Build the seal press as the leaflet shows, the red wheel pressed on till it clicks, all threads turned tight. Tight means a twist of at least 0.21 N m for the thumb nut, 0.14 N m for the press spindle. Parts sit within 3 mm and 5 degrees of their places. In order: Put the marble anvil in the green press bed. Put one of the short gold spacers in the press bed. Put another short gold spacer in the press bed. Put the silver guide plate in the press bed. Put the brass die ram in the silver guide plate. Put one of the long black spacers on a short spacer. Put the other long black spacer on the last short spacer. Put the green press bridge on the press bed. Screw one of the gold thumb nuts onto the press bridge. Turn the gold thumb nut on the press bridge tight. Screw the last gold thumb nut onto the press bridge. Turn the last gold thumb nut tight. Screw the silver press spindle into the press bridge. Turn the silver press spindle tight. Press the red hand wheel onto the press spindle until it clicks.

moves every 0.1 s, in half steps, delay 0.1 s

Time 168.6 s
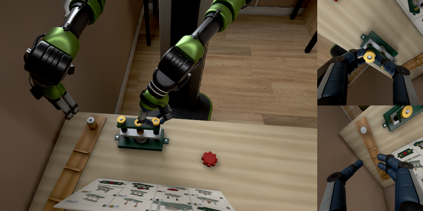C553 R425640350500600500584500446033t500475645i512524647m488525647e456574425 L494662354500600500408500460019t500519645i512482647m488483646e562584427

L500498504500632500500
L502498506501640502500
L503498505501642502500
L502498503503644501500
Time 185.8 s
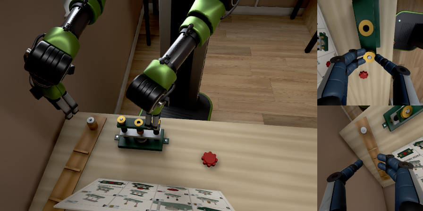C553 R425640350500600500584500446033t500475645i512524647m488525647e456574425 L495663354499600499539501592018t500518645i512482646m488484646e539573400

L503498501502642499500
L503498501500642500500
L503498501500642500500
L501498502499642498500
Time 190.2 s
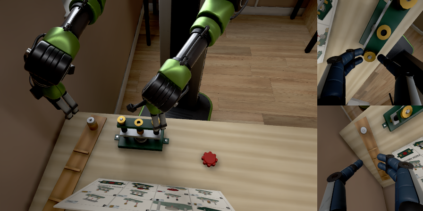C553 R425640350500600500584500446033t500475645i512524647m488525647e456574425 L495663354500600499457501590033t500526645i512476647m488476647e547577405

L501498502499354503500
L501498502498354501500
L501498502498356501500
L500500500498362501500
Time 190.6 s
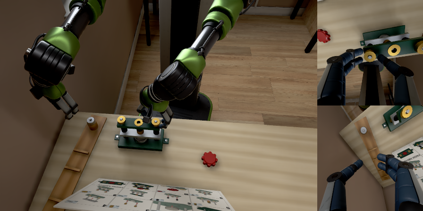C553 R425640350500600500584500446033t500475645i512524647m488525647e456574425 L495663354501600500403501526033t500526645i512476647m488476647e556582417

L500500500498372501500
L500502500498388501500
L498500501498406501500
L498500501497436502500
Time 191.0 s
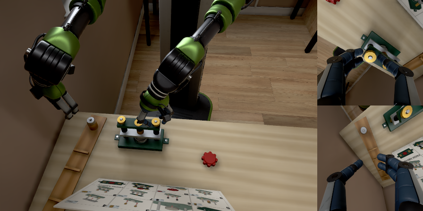C553 R425640350500600500584500446033t500475645i512524647m488525647e456574425 L495663354501600501411501453033t500526645i512476647m488476647e562584426

L498498501498466501500
hold
hold
hold
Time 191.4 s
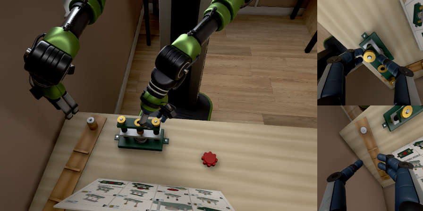C553 R425640350500600500584500446033t500475645i512524647m488525647e456574425 L495663353500600500423500436033t500526645i512476647m488476647e562584428

L499500503499502498500t500498500i500502500m500502500
L499500503497504499500t500495500i500505500m500506500
Li500505500
L502500503500506500500t500495500i500505500m500506500
L501500502500506500500t500495500i500505500m500506500
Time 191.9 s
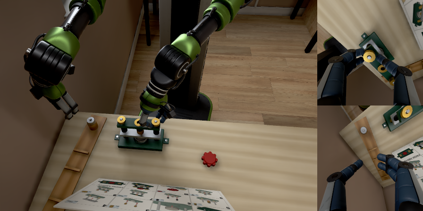C553 R425640350500600500584500446033t500475645i512524647m488525647e456574425 L494663353501600499422500437025t500522645i512479647m488480647e562584428

L501500502500512500500t500498500i500505500m500501500
L501500502500524500500i500501499m500502499
L501500502500542500500t500494498i500504498m500506498
L502500503500570500500t500489496i500508497m500510497
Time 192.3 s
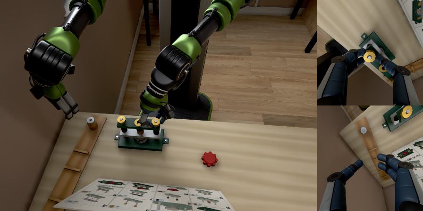C553 R425640350500600500584500446033t500475645i512524647m488525647e456574425 L494663354501600499418500442022t500521646i512482647m488481647e562584428

L502500503500594500500t500486494i500510496m500511496
L500500504500616500500t500487495i500509497
L500498504501630502500t500487495
L500498504501638502500
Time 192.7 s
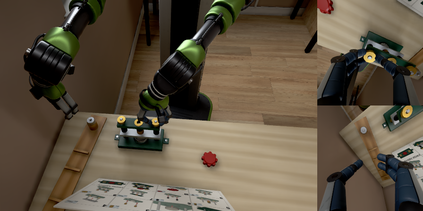C553 R425640350500600500584500446033t500475645i512524647m488525647e456574425 L495664354501600499401501488019t500519645i512483646m488483647e560584424

L502498503501642502500
L502498503501644502500
L502498503502644499500
L502498503502642499500
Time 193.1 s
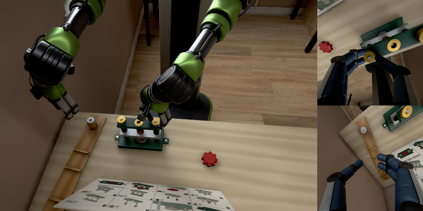C553 R425640350500600500584500446033t500475645i512524647m488525647e456574425 L495664354500600499424501565019t500519645i512483646m488483646e554581412

L502498503502642499500
L502498503502642499500
L502498503502642499500
L504498502502642499500
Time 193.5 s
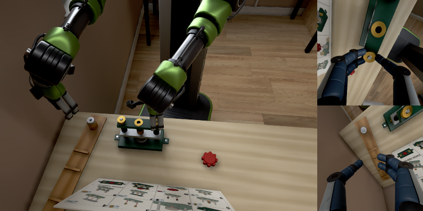C553 R425640350500600500584500446033t500475645i512524647m488525647e456574425 L495664354499600499498501600019t500519645i512483646m488483646e544575402

L504498502502642499500
L504498502502642499500
L503498501500642500500
L501498502500642500500
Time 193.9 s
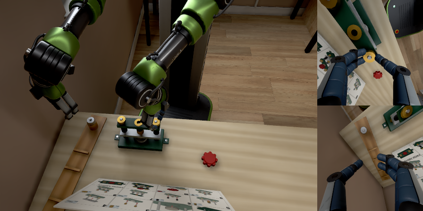C553 R425640350500600500584500446033t500475645i512524647m488525647e456574425 L495664354499600500574500568019t500519645i512483646m488482647e536572400

L501498502500644500500
L501498502499644498500
L501498502497644499500
L501498502498642501500
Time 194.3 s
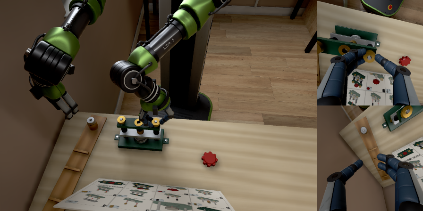C553 R425640350500600500584500446033t500475645i512524647m488525647e456574425 L495664354500600501599501490019t500519645i512483646m488482647e538576408

L501498502498642501500
L501498502498644501500
L501498502498644501500
L501498502498640501500
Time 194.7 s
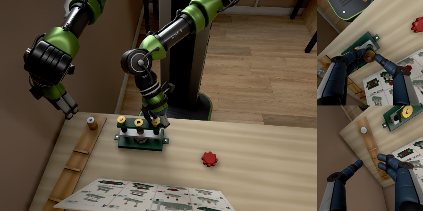C553 R425640350500600500584500446033t500475645i512524647m488525647e456574425 L495664353501600502558501419019t500519645i512483646m488482647e548581419

L499498503499636503500
L500498504499628503500
L500498504499614506500
L501498502499588506500
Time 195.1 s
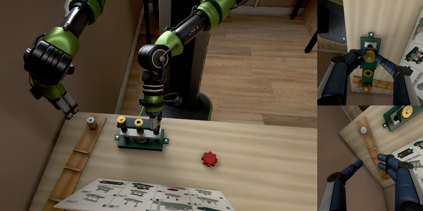C553 R425640350500600500584500446033t500475645i512524647m488525647e456574425 L495664353503600501481502402019t500519645i512484646m488483646e558584426

L501498502498552504500
hold
L501498502499506503500
hold
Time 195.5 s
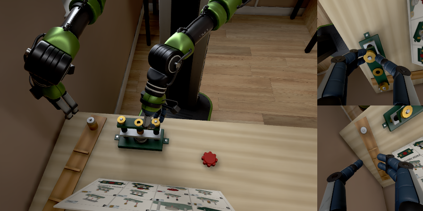C553 R425640350500600500584500446033t500475645i512524647m488525647e456574425 L495664353502600500444501417019t500519645i512484646m488483646e562584428

hold
hold
L501496502499496503500t500493498i500505499m500506498
L501496502499490503500t500499500i500501500m500501500
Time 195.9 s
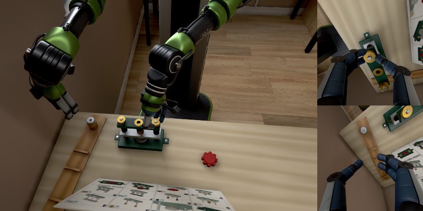C553 R425640350500600500584500446033t500475645i512524647m488525647e456574425 L495664353502600500444501417019t500519645i512484646m488483646e562584428

L501496502499468503500t500501500i500499500m500499500
L503496501501444502500t500503500i500497500m500498500
L501496502501414502500t500503500i500496500m500496500
L501496502500394500500t500503500i500496500
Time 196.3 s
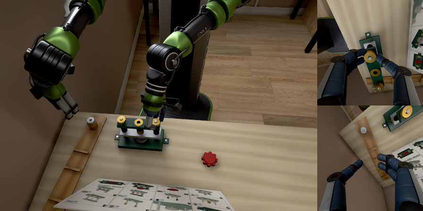C553 R425640350500600500584500446033t500475645i512524647m488525647e456574425 L495664354501600500462501407024t500522645i512482646m488480647e561584428

L500496500498376501500t500503500i500497500
L502496499497364499500
L500496500497356499500t500500499i500497500m500498500
L500496500499352498500t500499500
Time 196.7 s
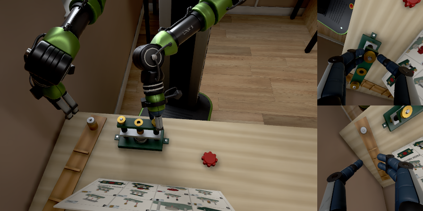C553 R425640350500600500584500446033t500475645i512524647m488525647e456574425 L495663354500600501534501406030t500525645i512478647m488478647e555583424

L501498502500352500500t500500501
L502498503500352500500t500501501
L502498503502352499500i500499500
L502498503502350499500
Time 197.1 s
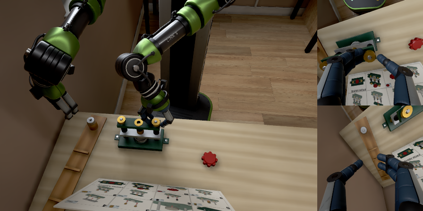C553 R425640350500600500584500446033t500475645i512524647m488525647e456574425 L495663354499600500594501466032t500525646i512476647m488476647e543579414

L502496503502350499500
L502498503502350499500
L502498503502358499500
L502498503503368501500
